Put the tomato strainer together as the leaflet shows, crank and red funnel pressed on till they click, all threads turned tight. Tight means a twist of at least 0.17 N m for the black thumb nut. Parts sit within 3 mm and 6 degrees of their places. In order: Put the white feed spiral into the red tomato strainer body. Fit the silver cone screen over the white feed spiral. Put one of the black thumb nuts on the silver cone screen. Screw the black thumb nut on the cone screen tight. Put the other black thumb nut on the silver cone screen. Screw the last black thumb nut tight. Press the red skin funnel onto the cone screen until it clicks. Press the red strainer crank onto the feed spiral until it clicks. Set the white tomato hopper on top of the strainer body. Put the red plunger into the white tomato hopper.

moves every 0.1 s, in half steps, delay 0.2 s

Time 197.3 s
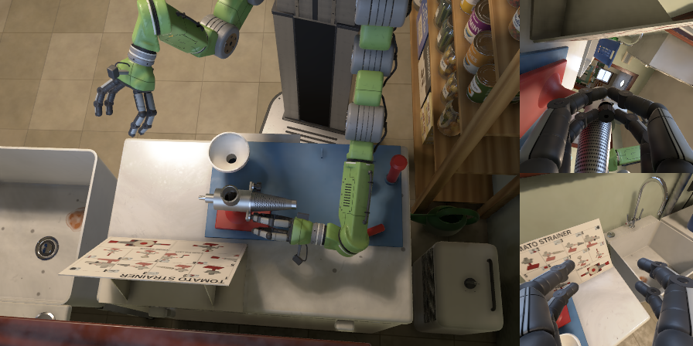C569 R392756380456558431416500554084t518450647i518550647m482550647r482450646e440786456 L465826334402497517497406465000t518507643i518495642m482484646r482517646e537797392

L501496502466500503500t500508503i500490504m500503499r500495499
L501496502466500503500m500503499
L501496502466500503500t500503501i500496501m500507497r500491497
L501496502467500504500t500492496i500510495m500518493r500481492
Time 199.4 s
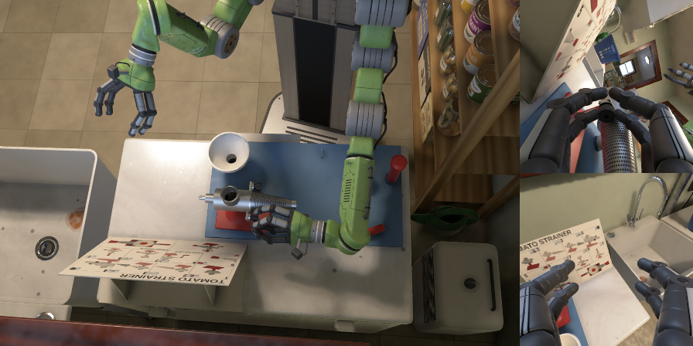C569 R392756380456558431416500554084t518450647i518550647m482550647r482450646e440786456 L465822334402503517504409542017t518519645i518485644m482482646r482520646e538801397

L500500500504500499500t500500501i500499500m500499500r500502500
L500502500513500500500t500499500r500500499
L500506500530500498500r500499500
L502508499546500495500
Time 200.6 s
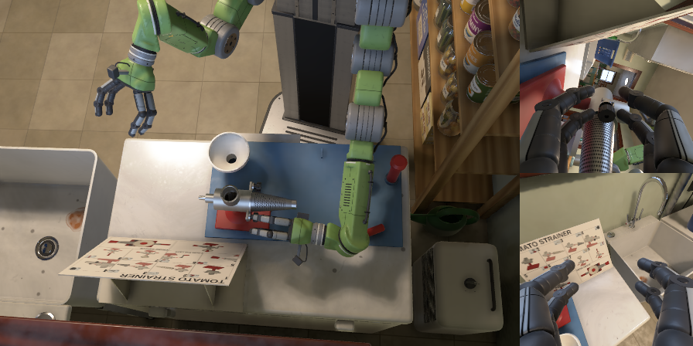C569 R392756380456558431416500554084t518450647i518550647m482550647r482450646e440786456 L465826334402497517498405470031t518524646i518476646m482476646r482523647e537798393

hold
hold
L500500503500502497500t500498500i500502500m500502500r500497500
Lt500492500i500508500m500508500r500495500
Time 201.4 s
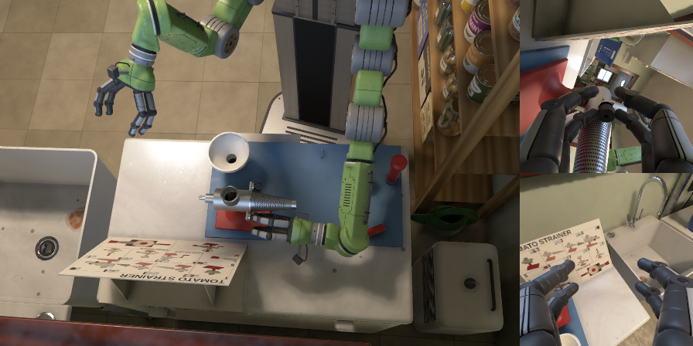C569 R392756380456558431416500554084t518450647i518550647m482550647r482450646e440786456 L465826334402497518496408461019t518518646i518483646m482481646r482519647e537797392

Lt500494497i500511496m500510496r500488495
Lt500487494i500521490m500522490r500477489
Lt500483491i500527486m500529485r500469485
Li500519490m500529485r500470485
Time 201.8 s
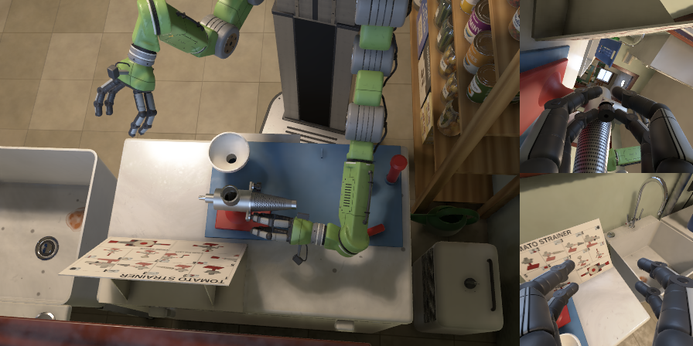C569 R392756380456558431416500554084t518450647i518550647m482550647r482450646e440786456 L465826334402497518496408461006t518513645i518490644m482483646r482518646e537797392

L501502502t500495498i500508497m500520491r500478491
Lt500503501i500497501m500511496r500488496
Lt500508503i500490504m500503499r500496499
Lt500507502
Lt500502500i500497501m500508497r500491497
L501502502497500500500t500490496i500513493m500520492r500479491
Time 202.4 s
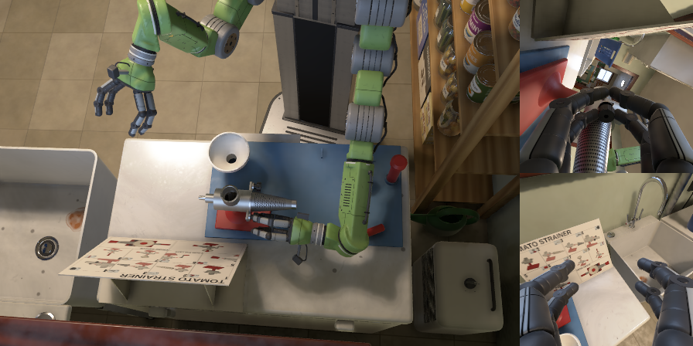C569 R392756380456558431416500554084t518450647i518550647m482550647r482450646e440786456 L465826334402497518496408461001t518512644i518494643m482483646r482518646e537797392

L501500502486500502500t500481490i500526484m500532483r500466482
L500498500474500503500t500478488i500529481m500538477r500460476
L500496500469500503500t500486492i500520488m500534481r500464480
L503496500469500503500t500493497i500510495m500525488r500472487
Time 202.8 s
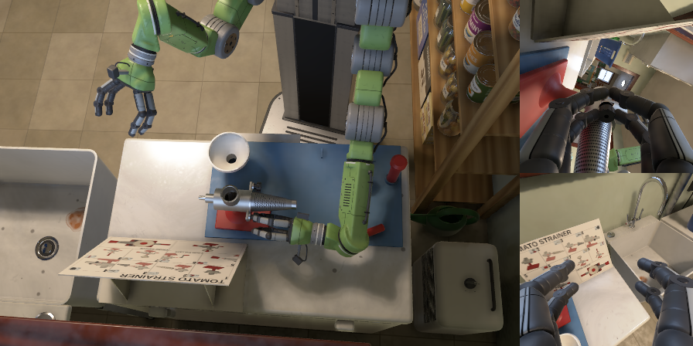C569 R392756380456558431416500554084t518450647i518550647m482550647r482450646e440786456 L465826334402497518496406465000t518508642i518497640m482484646r482517646e537797392

L503496500467500504500t500500499i500501500m500516494r500481493
L501496502466500503500t500507502i500492504m500506498r500491497
L501496502466500503500t500509503i500488505m500503499r500495499
L500496503466500503500
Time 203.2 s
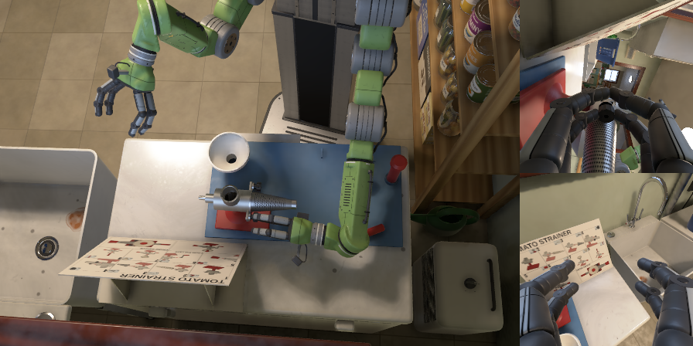C569 R392756380456558431416500554084t518450647i518550647m482550647r482450646e440786456 L465825333402499518499401486000t518509643i518498641m482484646r482517646e537798393

L500496503466500503500t500493497i500508496m500518493r500480492
L500496503466500503500t500479490i500527484m500533482r500465481
L500496503467502504500t500474486i500534477m500541474r500457473
L501496502467502504500t500483490i500524483m500540475
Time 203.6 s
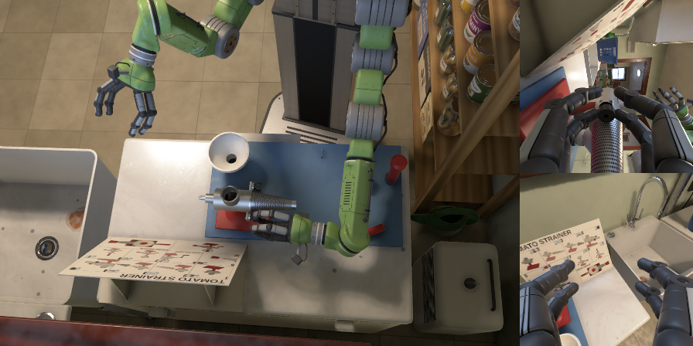C569 R392756380456558431416500554084t518450647i518550647m482550647r482450646e440786456 L465824334402502518500401514002t518512643i518494643m482483646r482518647e537799395

L501496502467500504500t500489494i500516490m500533482r500466481
L503498503469500503500t500496497i500507496m500524489r500475488
L503498503479500502500t500503501i500498501m500514495r500484494
Lt500509503i500488505m500504499r500494498
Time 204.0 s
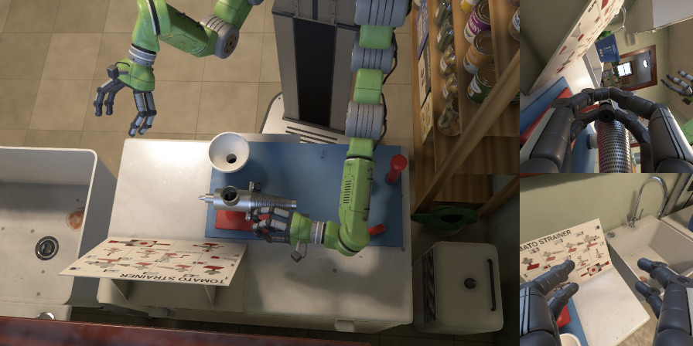C569 R392756380456558431416500554084t518450647i518550647m482550647r482450646e440786456 L465823334402503518503406534000t518508642i518498640m482484645r482517646e537800396

Lt500509503i500487505m500503499r500496499
Lt500502500i500497501m500510496r500488496
Lt500486494i500519490m500527488r500472487
Lt500474487i500534478m500540476r500459475
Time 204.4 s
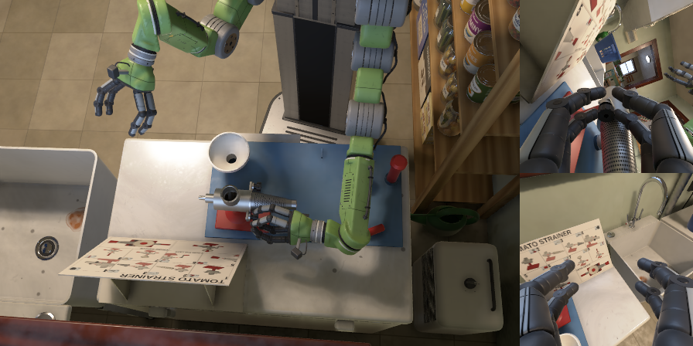C569 R392756380456558431416500554084t518450647i518550647m482550647r482450646e440786456 L465822334402504518504409542011t518516644i518489644m482482646r482518646e538801397

Li500529481m500540475r500458474
L501502502t500485492i500520487m500537478r500462477
Lt500492495i500511493m500529485r500470484
Lt500499499i500503499m500520492r500478491
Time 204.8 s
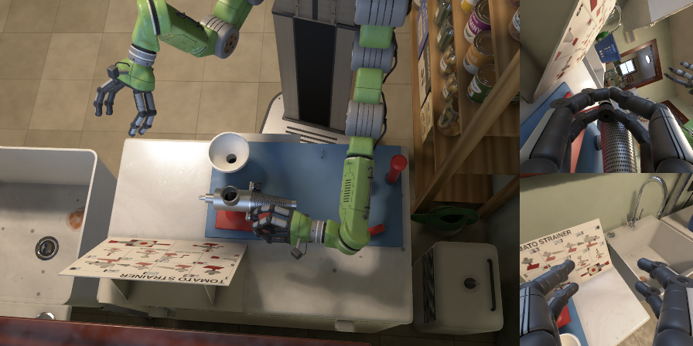C569 R392756380456558431416500554084t518450647i518550647m482550647r482450646e440786456 L465822334402504518504409542000t518508642i518498639m482484646r482517646e537801397

Lt500505502i500493504m500510497r500488496
Lt500510504i500486506m500502500r500496499
Li500488505m500503499
Lt500496498i500505497m500515493r500483493
Lt500481491i500525486m500531484r500467483
Lt500474485i500535476m500540474r500457473
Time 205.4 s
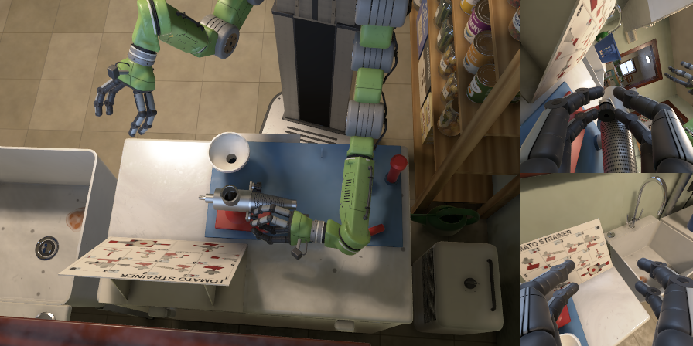C569 R392756380456558431416500554084t518450647i518550647m482550647r482450646e440786456 L465822334402504518504409542014t518517645i518487645m482483647r482518647e538801397

Lt500483490i500523484m500538476r500460475
Lt500490495i500513493m500530484r500468483
Lt500497499i500504499m500521491r500476490
Lt500504502i500495503m500512496r500486495
Lt500510504i500486506m500502500r500496499
hold
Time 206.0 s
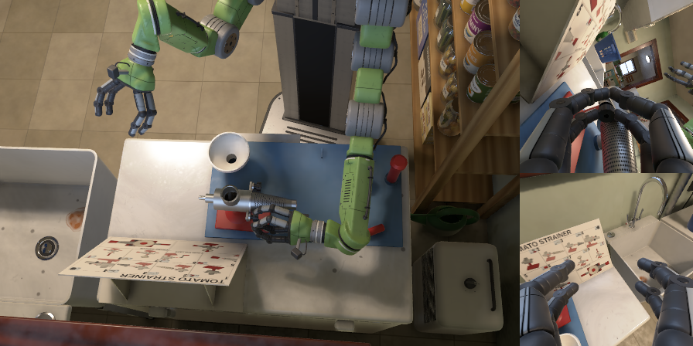C569 R392756380456558431416500554084t518450647i518550647m482550647r482450646e440786456 L465822334402504518504409542000t518510642i518497641m482484646r482517646e538801397

Lt500497499i500503498m500515494r500483493
Lt500481491i500525486m500531484r500467483
Lt500474485i500535476m500540474r500457473
Lt500482489i500525483m500539475r500458474
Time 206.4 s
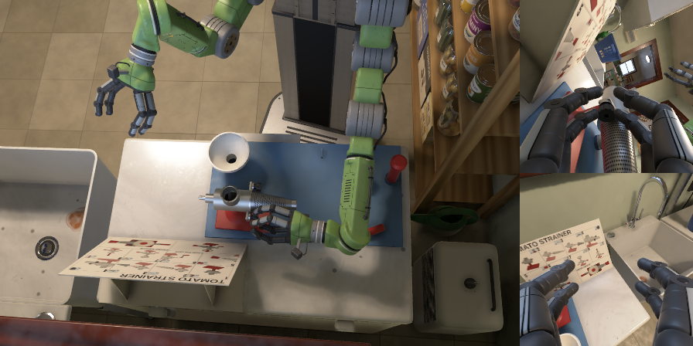C569 R392756380456558431416500554084t518450647i518550647m482550647r482450646e440786456 L465822334402504518504409542006t518513644i518491643m482484646r482518646e538801397

Lt500488493i500517489m500534480r500464479
Lt500495497i500508496m500526487r500472486
Lt500501500i500499501m500517493r500481492
Lt500508503i500490505m500507498r500491497
Lt500510504i500486506m500502500r500495499
Lt500505502i500493503m500506498r500492497
Lt500489495i500515492m500523489r500475488
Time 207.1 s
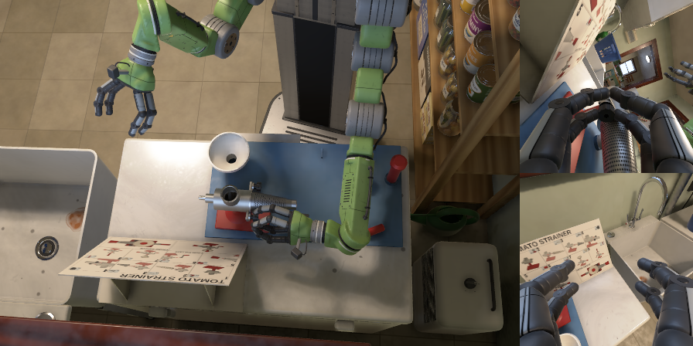C569 R392756380456558431416500554084t518450647i518550647m482550647r482450646e440786456 L465822334402504518504409542000t518511642i518496641m482484646r482517646e538801397

Lt500475488i500532480m500537478r500461477
Lt500476487i500531479m500540474r500458473
Lt500484491i500521486m500538477r500460476
Lt500491495i500513493m500530484r500468483
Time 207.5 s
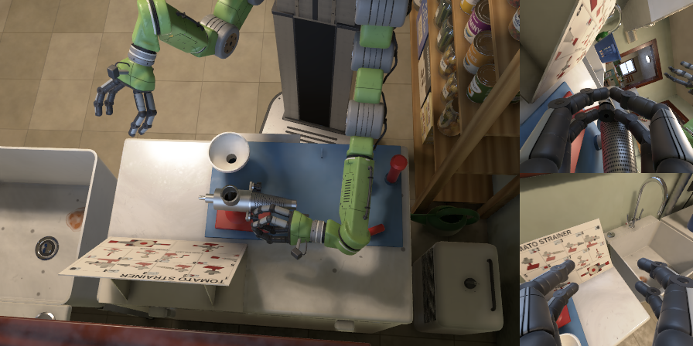C569 R392756380456558431416500554084t518450647i518550647m482550647r482450646e440786456 L465822334402504518504409542000t518509641i518498639m482484645r482517646e538801397

Lt500498499i500504499m500521491r500476490
Lt500504501i500495503m500512496r500486495
Lt500511504i500486506m500502500r500496499
Lt500509503i500487505
Lt500497499i500503498m500515494r500483493
Lt500481491i500525486m500531484r500467483
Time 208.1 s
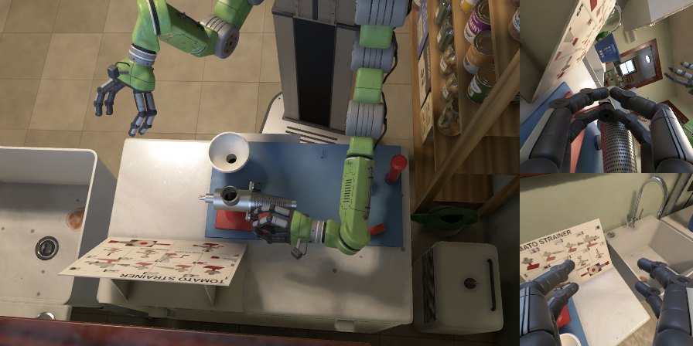C569 R392756380456558431416500554084t518450647i518550647m482550647r482450646e440786456 L465822334402504518504410542004t518513643i518493642m482483646r482518646e538801397

Lt500473485i500535476m500540474r500458473
Lt500482490i500525483r500458474
Lt500489495i500514492m500532483r500466482
Lt500496498i500506498m500523490r500475489
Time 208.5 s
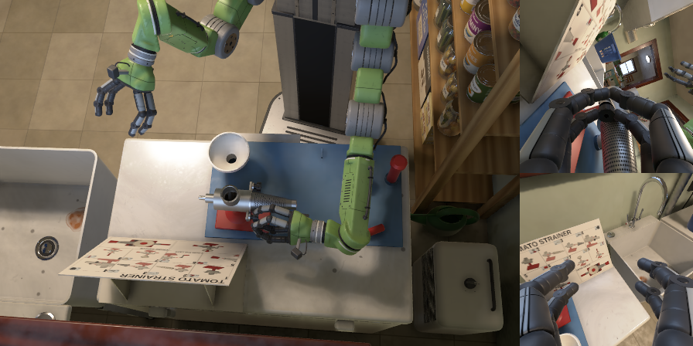C569 R392756380456558431416500554084t518450647i518550647m482550647r482450646e440786456 L465822334402504518504410542000t518508641i518499639m482484645r482517646e538801397

Lt500503501i500497502m500514495r500484494
Lt500510503i500488505m500504499r500494498
Lt500510503i500487505m500502499r500495499
Lt500500501i500498500m500512495r500486495
Lt500484493i500520489m500528486r500470485
Lt500473485i500535477m500540475r500457473
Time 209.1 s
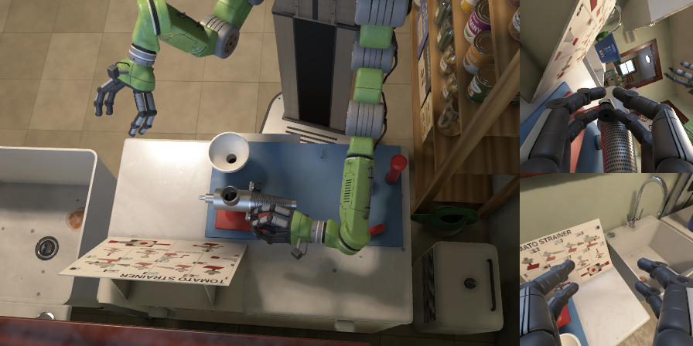C569 R392756380456558431416500554084t518450647i518550647m482550647r482450646e440786456 L465822334402504518504410542012t518517644i518489644m482483646r482518646e538801397

Lt500479488i500527482r500458474
Lt500486492i500518489m500536479r500462478
Lt500493496i500510495m500528486r500471485
Lt500499499i500501500m500519492r500479491
Lt500506502i500492504m500509497r500489496
Lt500510504i500486506m500502500r500496499
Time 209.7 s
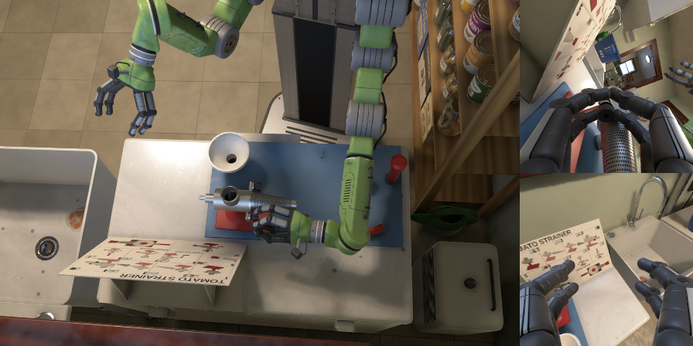C569 R392756380456558431416500554084t518450647i518550647m482550647r482450646e440786456 L465822334402504518504410542000t518509641i518498639m482484645r482517646e537801397

hold
Lt500492497i500509496m500520492r500478491
Lt500477488i500529482m500535480r500463479
Lt500474486i500534477m500540474r500458473
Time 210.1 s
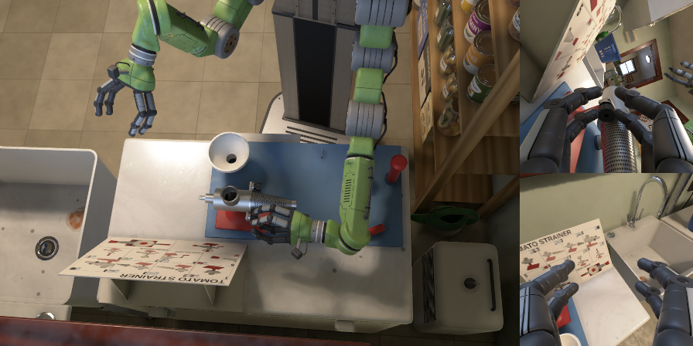C569 R392756380456558431416500554084t518450647i518550647m482550647r482450646e440786456 L465822334402504518504409542016t518518645i518487645m482483646r482518646e538801397

Lt500483490i500523484m500539475
Lt500490495i500514492m500532483r500466482
Lt500497498i500506497m500523489r500475488
Lt500504501i500497502m500514495r500484494
Lt500510504i500488506m500504499r500494499
Lt500510504i500487506m500502500r500495499
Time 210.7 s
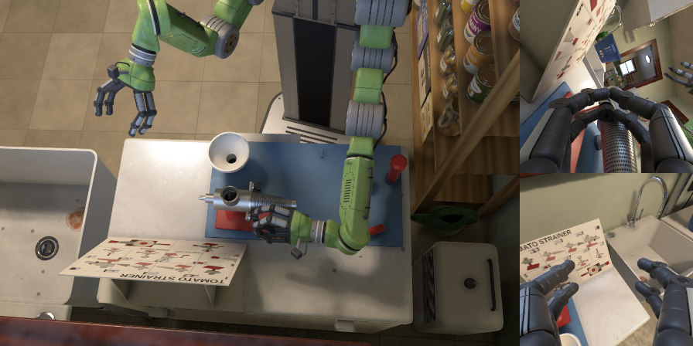C569 R392756380456558431416500554084t518450647i518550647m482550647r482450646e440786456 L465822334402504518504410542000t518509641i518497640m482484645r482517646e538801397

Lt500497499i500503498m500517493r500481492
Lt500481491i500525485m500532483r500466482
Lt500474485i500534476m500540474r500458473
Lt500482490i500524484
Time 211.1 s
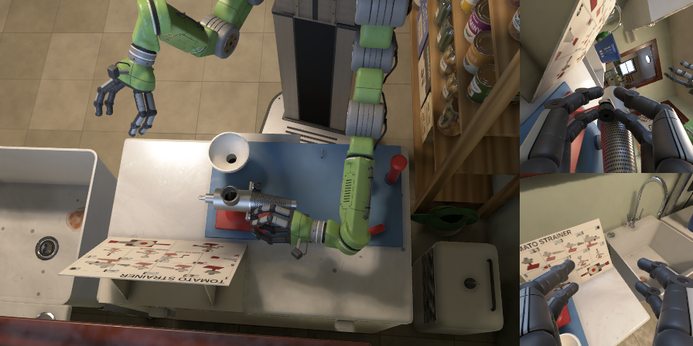C569 R392756380456558431416500554084t518450647i518550647m482550647r482450646e440786456 L465822334402504518504410542005t518513643i518492642m482484646r482517646e538801397

Lt500488494i500515491m500533481r500465480
Lt500495497i500507497m500525488r500473487
Lt500502500i500498501m500516494r500482493
Lt500509503i500489505m500506498r500492497
Lt500510504i500486506m500502500r500495499
Lt500503502i500494503m500508497r500490497
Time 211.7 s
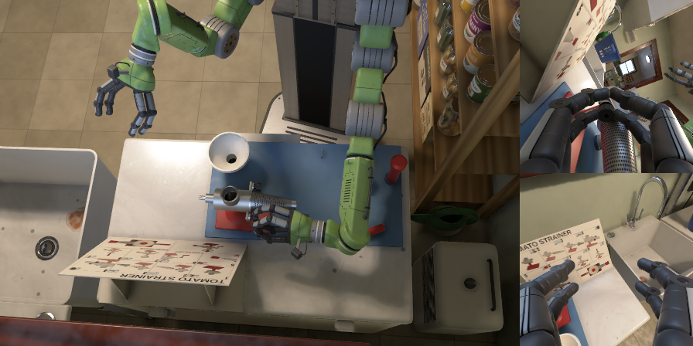C569 R392756380456558431416500554084t518450647i518550647m482550647r482450646e440786456 L465822334402504518504410542000t518511642i518497640m482484646r482517646e538801397

Lt500487495i500516492m500525489r500473488
Lt500474487i500533479m500538477r500460476
Lt500477487i500530479m500540474r500458473
Lt500485491i500520486m500537477r500461476
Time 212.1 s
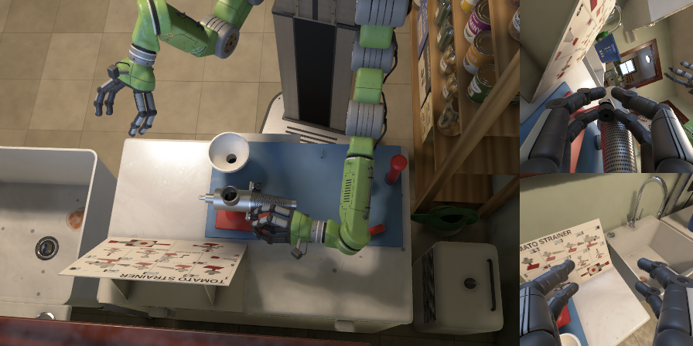C569 R392756380456558431416500554084t518450647i518550647m482550647r482450646e440786456 L465822334402504518504410542000t518509642i518497640m482484646r482517646e538801397

Lt500492496i500512494m500529485r500469484
Lt500499499i500503499m500520491r500477490
Lt500502500i500498501m500515494r500482493
Lt500509502i500490504m500508497r500490496
Lt500520504i500475506m500493500r500506499
Lt500526504i500468506m500483501r500516500
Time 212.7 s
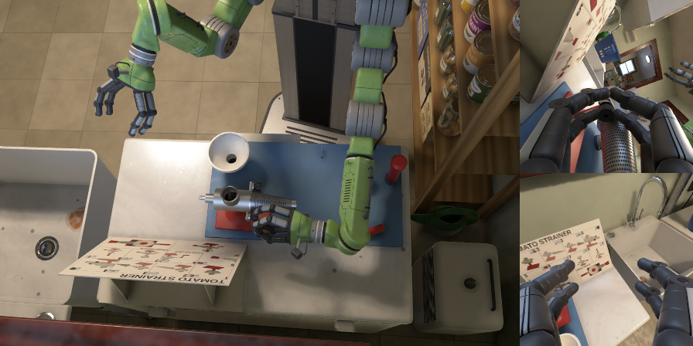C569 R392756380456558431416500554084t518450647i518550647m482550647r482450646e440786456 L465822334402504518504410542000t518511642i518496640m482483646r482517646e538801397

Li500474503m500481501r500518500
Lt500509501i500486501m500487501r500514501
Li500495500r500506500
Lt500499500i500499500
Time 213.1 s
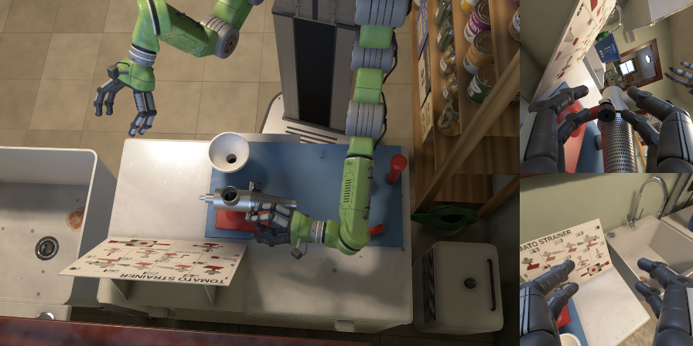C569 R392756380456558431416500554084t518450647i518550647m482550647r482450646e440786456 L465823334402504518504409542055t518536646i518465647m482468647r482532646e538801397

Li500501500
hold
L504500499
L522498489
L540492479t500499501i500501500
L546466471
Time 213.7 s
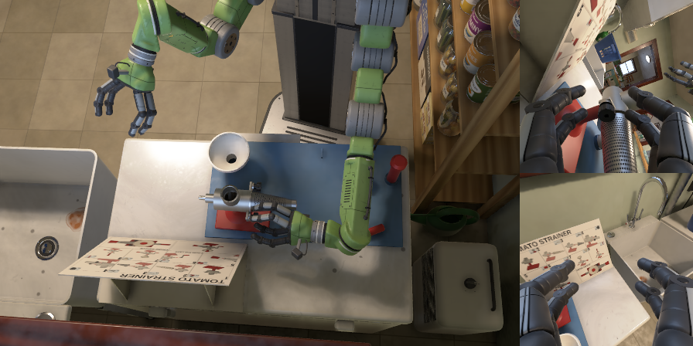C569 R392756380456558431416500554084t518450647i518550647m482550647r482450646e440786456 L466822334402504518504410542056t518536646i518464647m482465647r482535646e538801396

L544442471496500501500t500499500
L534434482477502504500
L525444495458504506500
L518458503448506510500
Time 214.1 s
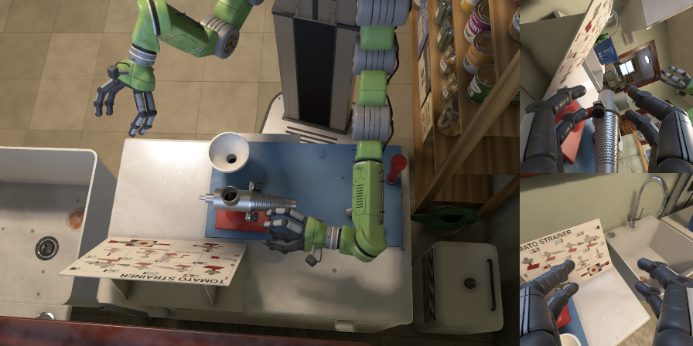C569 R392756380456558431416500554084t518450647i518550647m482550647r482450646e440786456 L475814328402504517504411545055t518535647i518464647m482465647r482535646e541797392

L515466506444506511500
L515472506444506511500
L516472507444506511500
L515470508442506509500
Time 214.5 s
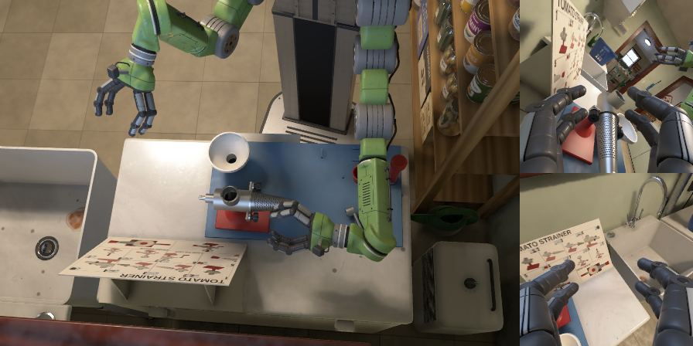C569 R392756380456558431416500554084t518450647i518550647m482550647r482450646e440786456 L478805328402505519511434575054t518535646i518464647m482465647r482535646e542796392

L511466509443506507500
L499462511443504498500
L489456515446502488500
L474448516449498477500
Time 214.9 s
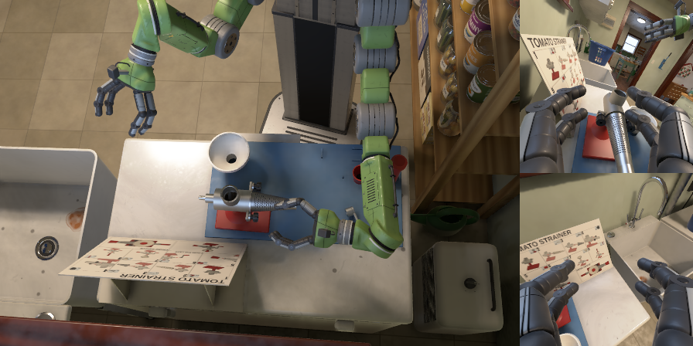C569 R392756380456558431416500554084t518450647i518550647m482550647r482450646e440786456 L481798329402508520517471594054t518535646i518464647m482465647r482535646e543797393

L464444520456494469500
L457442521459490464500
L454442523462488459500
L455454527464490457500
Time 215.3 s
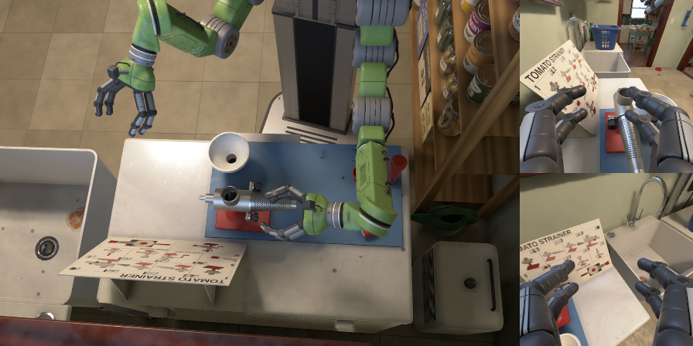C569 R392756380456558431416500554084t518450647i518550647m482550647r482450646e440786456 L475788332406532511513503599054t518535646i518465647m482465647r482535646e541795397

L463472534467496455500
L475498542470502452500
L487520550472508451500
L502550558477514451500
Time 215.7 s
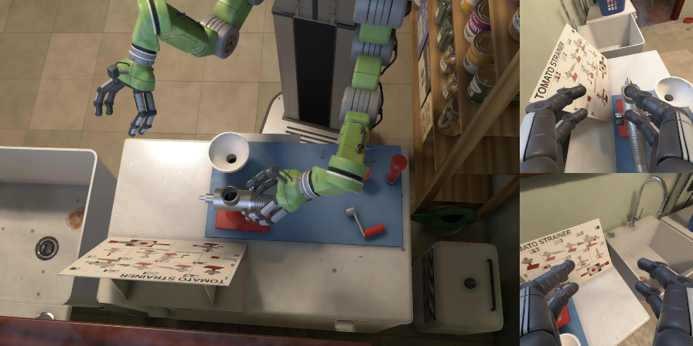C569 R392756380456558431416500554084t518450647i518550647m482550647r482450646e440786456 L467781338421561494512525596054t518535646i518465647m482465647r482535646e534791400

L513570565481518450500
L520582567485520448500
L521590568486522446500e495504562
L522594570487524448500
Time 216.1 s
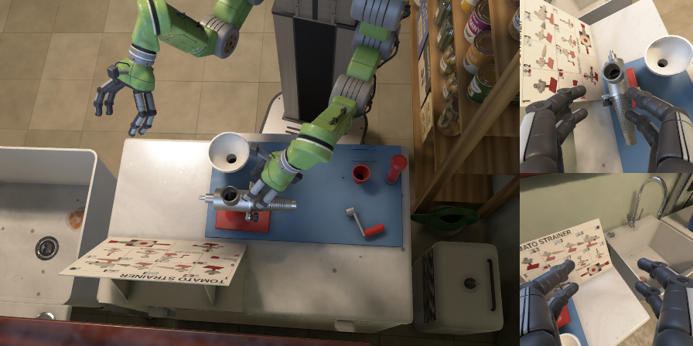C569 R392756380456558431416500554084t518450647i518550647m482550647r482450646e440786456 L469792350446583489532533589054t518535646i518465647m482465647r482535646e529790408

L521594571487524448500
L521596571487522448500
L521592568487522448500
L521588566488522452500
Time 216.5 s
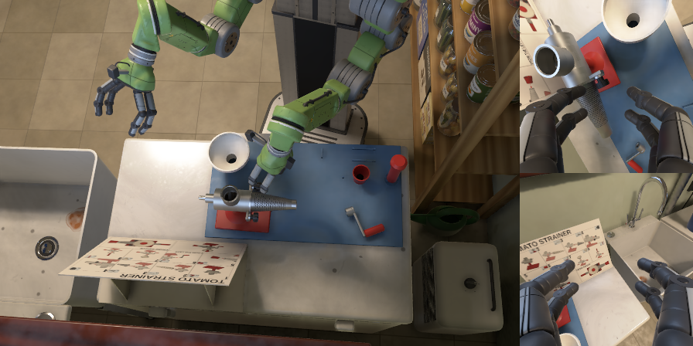C569 R392756380456558431416500554084t518450647i518550647m482550647r482450646e441786457 L474811364478596485557525579054t518535646i518465647m482465647r482535646e528794421

L519580560489520457500
L516568550492516462500
L514556541493512470500
L510544531495508478500
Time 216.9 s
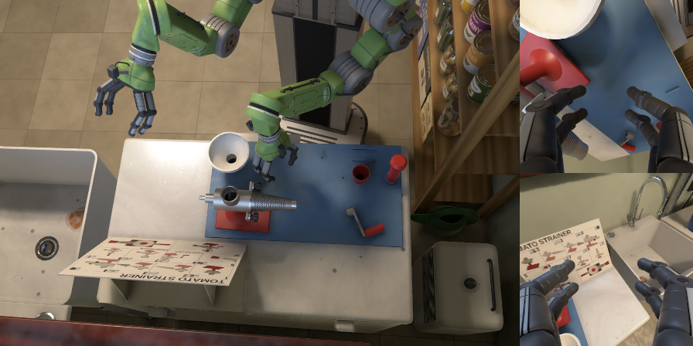C569 R392756380456558431416500554084t518450647i518550647m482550647r482450646e441786457 L479829377508597478573509567054t518535646i518465647m482465647r482535646e530800431

L507530520496506485500
L503516510
L501506504500502497500
hold
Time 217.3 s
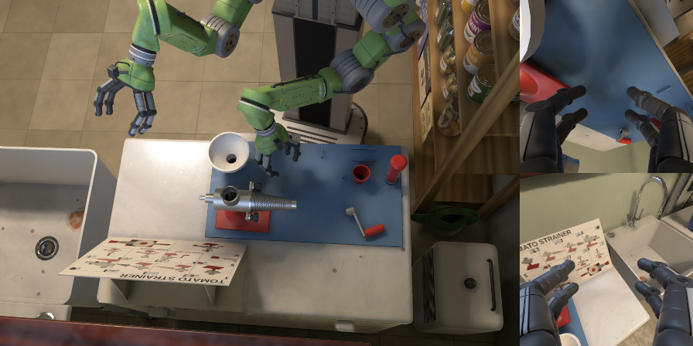C569 R392756380456558431416500554084t518450647i518550647m482550647r482450646e441786457 L481836382521594473578501562054t518535646i518465647m482465647r482535646e531803434

hold
hold
R501492502e499490498 L501494502e500490500
R501478502e499474498 L501478502e500476500
R501462502e499460498 L501462502e500460500
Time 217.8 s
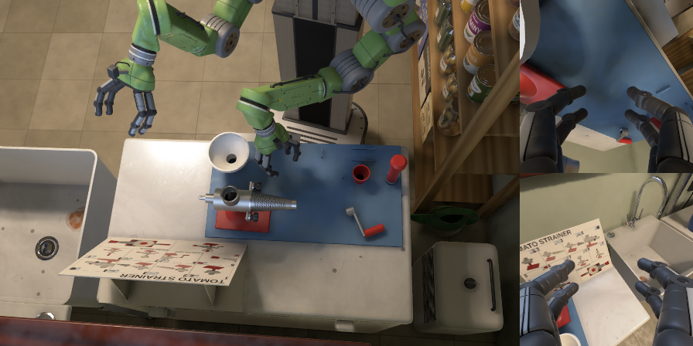C569 R392756380456558431416500554084t518450647i518550647m482550647r482450646e441786457 L481836382522594473578500562054t518535646i518465647m482465647r482535646e531803434

R501450502e497448497 L501450502e500448500
R501444502e498446494 L501446502e500444500
R501450502e497450497 L500452500e500448500
R501454502e500452500 L500456500e500452500
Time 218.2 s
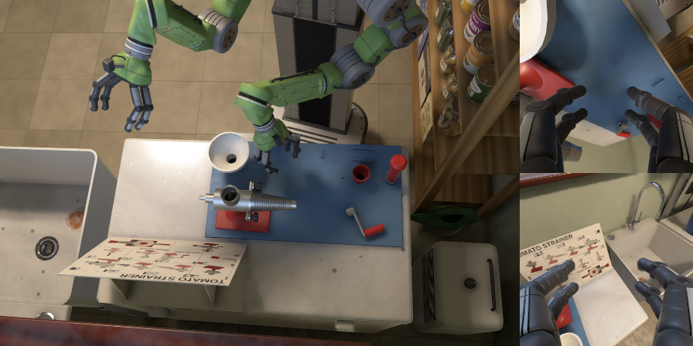C569 R392748380456558431416500554084t518450647i518550647m482550647r482450646e440778456 L481829382522594473578500562054t518535646i518465647m482465647r482535646e531796434

R500456500e500452500 L500454500e500452500
R500458500e501454502 L501458502e500456500
R501470502e504464505 L501472502e501466502
Re504482505 Le501482502
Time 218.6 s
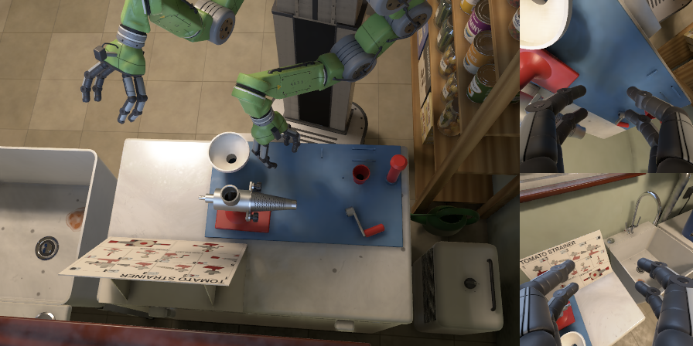C569 R392737380456558431416500554084t518450647i518550647m482550647r482450646e440768456 L481818382521594473578500562054t518535646i518465647m482465647r482535646e531785434

hold
hold
hold
hold
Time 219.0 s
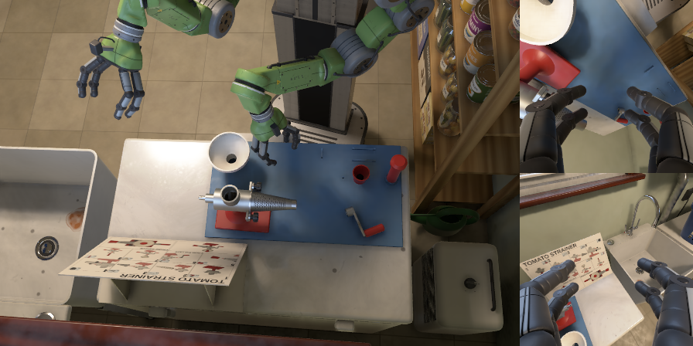C569 R392734380456558431416500554084t518450647i518550647m482550647r482450646e441764457 L481814382522594473578500562054t518535646i518465647m482465647r482535646e531781434

hold
B500501501
B500503504
B499506507
B499508509
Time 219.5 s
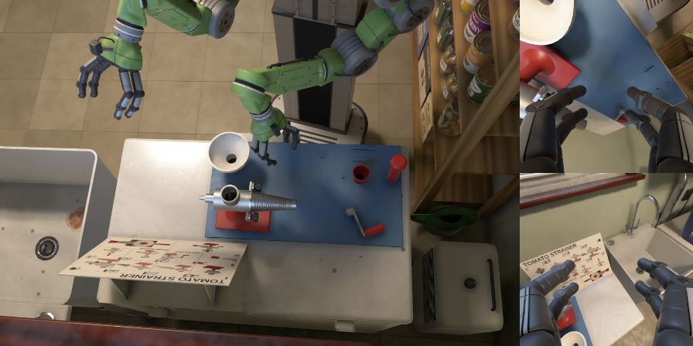C569 R392733380456558431416500554084t518450647i518550647m482550647r482450646e441764457 L481814382522594473578500562054t518535646i518465647m482465647r482535646e531781434

R506500500 B499509510
B499510511
B499510512
B499509511
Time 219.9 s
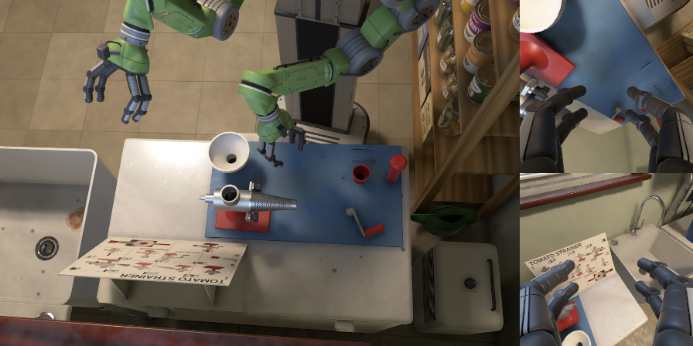C569 R397733377458558430414500552084t518450647i518550647m482550647r482450646e444764455 L486814381522594474577500564054t518535646i518465647m482465647r482535646e535781434

B499507509
B500506507
B500504505
hold
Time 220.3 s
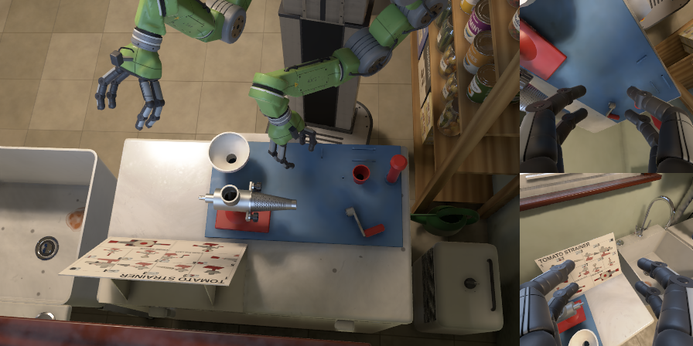C569 R404733373460558429413500549084t518450647i518550647m482550647r482450646e449764452 L493814380523594474575500566054t518535646i518465647m482465647r482535646e540781435

hold
hold
hold
hold
